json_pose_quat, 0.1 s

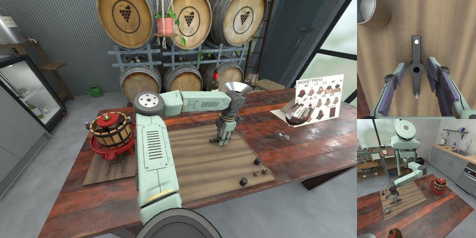R 688 -239 37, 0 -1 -100, -98 -20 1, 46. Base. Head 0 40. Camera 241 0 554, 77 0 -64, 0 -100 0
{"arm": {"position": [0.688, -0.239, 0.037], "rotation": [0.004, 0.774, -0.634, 0.000], "gripper": 0.046}, "base": [0.000, 0.000, 0.000], "head": [-0.001, 0.699]}

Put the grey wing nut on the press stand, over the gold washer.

{"arm": {"position": [0.689, -0.239, 0.034], "rotation": [0.003, 0.774, -0.634, 0.001]}}
